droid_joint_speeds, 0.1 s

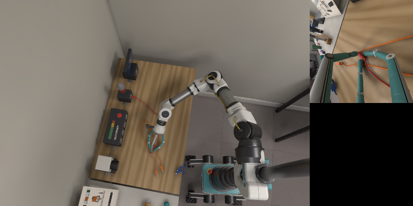R joints 43 67 -66 96 -61 39 -72, 540 -159 16, 27 72 -64, -23 -60 -77, 22, tips 0 -18 199, 15 7 199, -16 5 199. Torso joints 314. Camera 454 58 1619, 5 -32 -95, -100 -4 -4

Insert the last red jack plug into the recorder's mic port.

[0.03, -0.04, 0.04, -0.14, 0.10, 0.24, -0.21, 0.85, 0.000, 0.000, 0.000, 0.005, 0.012, -0.005, -0.003, 0.017, -0.005, 0.000]
